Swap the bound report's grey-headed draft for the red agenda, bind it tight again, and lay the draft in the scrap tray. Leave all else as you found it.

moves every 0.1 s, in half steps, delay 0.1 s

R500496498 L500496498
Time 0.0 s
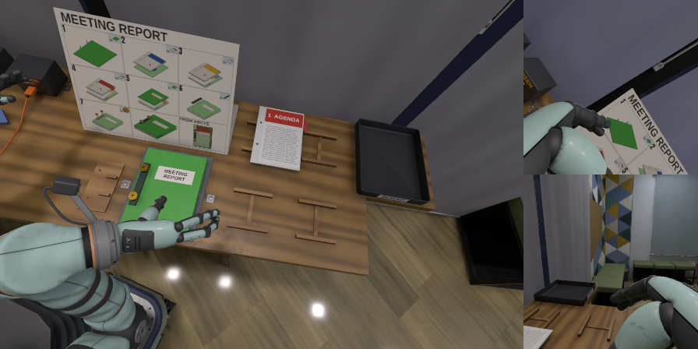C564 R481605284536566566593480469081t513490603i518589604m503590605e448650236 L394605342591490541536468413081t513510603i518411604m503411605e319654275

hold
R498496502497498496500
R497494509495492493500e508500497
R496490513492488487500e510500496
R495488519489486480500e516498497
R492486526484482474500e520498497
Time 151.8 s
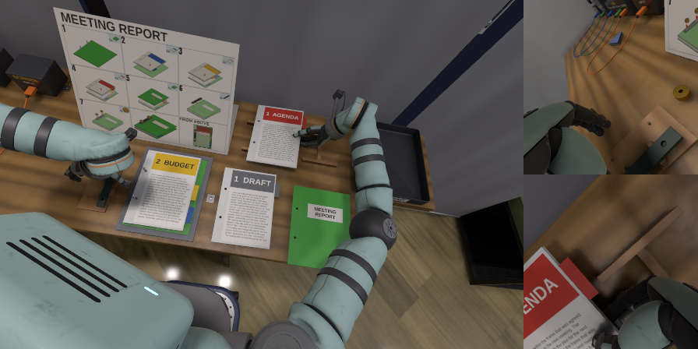C564 R547660360410540514540591495003t513531603i518548604m504546605e572623279 L419652316500600500599500490081t513510603i518411604m503410605e376580306

R497496496t500504499m500496498
R495498497
hold
R497496496
Ri500499500
hold
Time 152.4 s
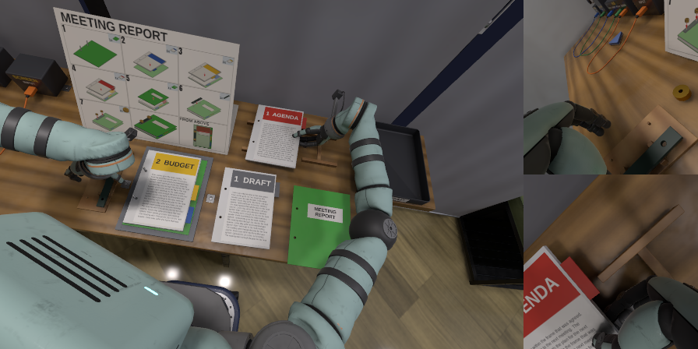C564 R547660360410541514540591495003t513531603i518548604m504545605e573623279 L419652316500600500599500490081t513510603i518411604m503410605e376580306

Rt500502500m500497499
R497494496501500504500t500501500i500501500m500499500
R498490498502500512500t500499500m500501500
R500488498503500518500t500498500i500503500m500502500
R500488498503500520500t500497499i500503500m500502499
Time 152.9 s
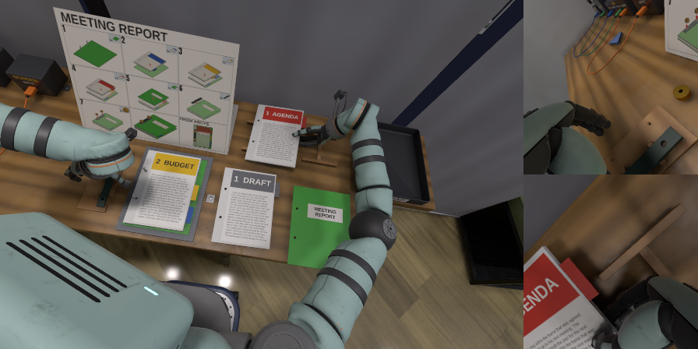C564 R546659360407535514535594495005t512530604i518548604m504547605e572623279 L419652316500600500599500490081t513510603i518411604m503410605e376580306

R498486498504500522500t500497500i500504500m500503499
R496486499503500520500i500501500
R498488498502500514500t500499500i500499500
R497492496502500510500
Ri500499500
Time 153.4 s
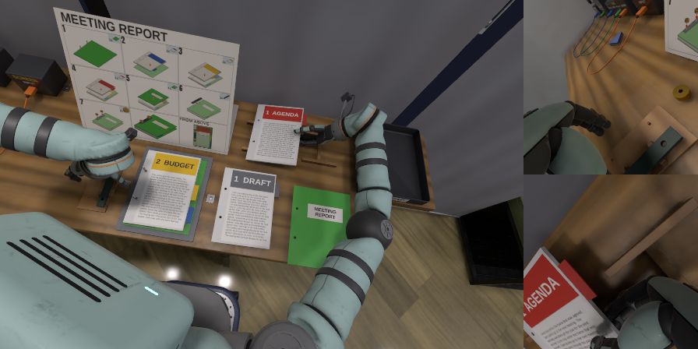C564 R546656360403519514518598498011t512527603i518551604m503551605e572625279 L419652316500600500599500490081t513510603i518411604m503410605e376580306

hold
Rm500499500
hold
Rt500502501i500499501m500496500
R497498496
R499500496t500502501i500498501m500501500
R499502496t500504500i500496500
R499502496t500504500i500495500
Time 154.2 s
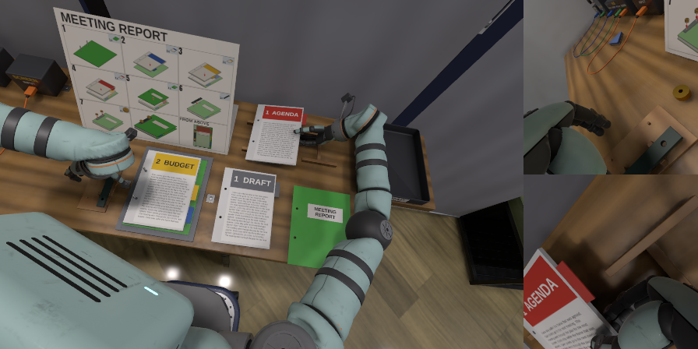C564 R546657360403517514517599498008t512529604i518550605m503549605e572625279 L419652316500600500599500490081t513510603i518411604m503410605e376580306

R497500496t500505500i500499500
R497500496t500504500i500501500
Rt501504499i499495499m500499500
Rt502516493i499485495m500494498
Rt504527485i498477489m500490496
